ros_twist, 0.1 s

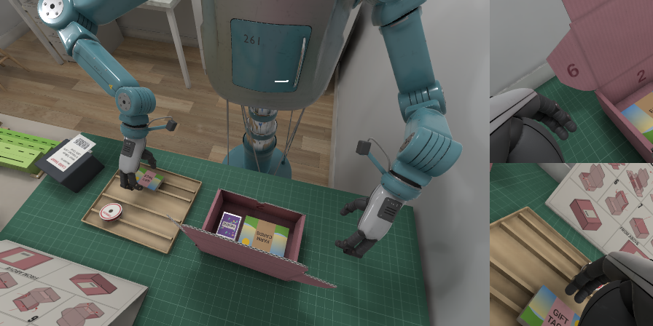R 433 -305 47, 0 1 -100, 97 -24 0, 58, tips 15 10 125, 22 83 126, 4 84 125. L 520 230 130, -3 -24 -97, -99 14 0, 59, tips 15 -9 124, 21 -84 125, 4 -84 125. Base. Camera 688 26 630, -51 -7 -86, -16 99 1

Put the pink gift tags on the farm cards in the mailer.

right_twist: {linear: {x: -0.002, y: -0.001, z: -0.057}, angular: {x: 0.00, y: 0.00, z: 0.00}}
right_gripper: {position: 0.059}
right_thumb: {thumb_x: 0.000, thumb_y: 0.000, thumb_z: 0.000}
right_index: {index_x: 0.000, index_y: 0.000, index_z: 0.000}
right_middle: {middle_x: 0.000, middle_y: 0.000, middle_z: 0.000}
left_twist: {linear: {x: -0.004, y: 0.004, z: 0.000}, angular: {x: 0.00, y: 0.00, z: 0.00}}
left_gripper: {position: 0.060}
left_thumb: {thumb_x: 0.000, thumb_y: 0.000, thumb_z: 0.000}
left_index: {index_x: 0.000, index_y: 0.000, index_z: 0.000}
left_middle: {middle_x: 0.000, middle_y: 0.000, middle_z: 0.000}
cmd_vel: {linear: {x: 0.000, y: 0.000}, angular: {z: 0.00}}
